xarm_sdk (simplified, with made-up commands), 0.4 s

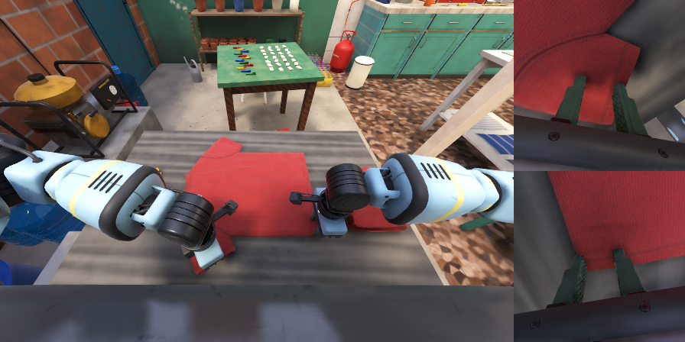R 374 -171 16, 0 1 -100, 100 1 0, 32. L 309 118 18, 0 1 -100, -84 -54 -1, 33. Base. Head 0 52. Camera 196 0 505, 61 0 -79, 0 -100 0
right.set_servo_cartesian([374.0, -170.8, 16.1, -179.8, -0.6, 90.6])
right.set_gripper_position(248)
left.set_servo_cartesian([309.2, 118.3, 18.5, -179.7, 0.2, -57.3])
left.set_gripper_position(255)
base.move(0.0, 0.0, 0.0)
head.move(0.1, 52.1)

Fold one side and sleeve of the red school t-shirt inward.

right.set_servo_cartesian([373.7, -171.0, 15.1, -179.8, -0.6, 90.6])
right.set_gripper_position(232)
left.set_servo_cartesian([309.1, 118.2, 16.8, -179.7, 0.2, -57.3])
base.move(0.0, 0.1, 0.0)
